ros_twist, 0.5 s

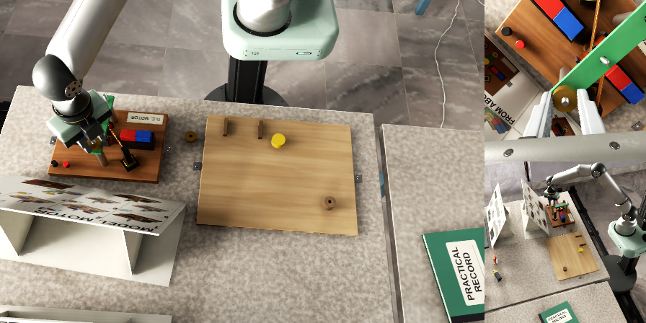R 470 -405 121, 0 0 -100, -69 72 0, 27. Base. Camera 911 -157 923, -43 8 -90, 5 100 6

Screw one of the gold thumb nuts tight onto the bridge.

twist: {linear: {x: -0.002, y: 0.001, z: 0.000}, angular: {x: -0.02, y: 0.00, z: -2.15}}
gripper: {position: 0.000}
cmd_vel: {linear: {x: 0.000, y: 0.000}, angular: {z: 0.000}}
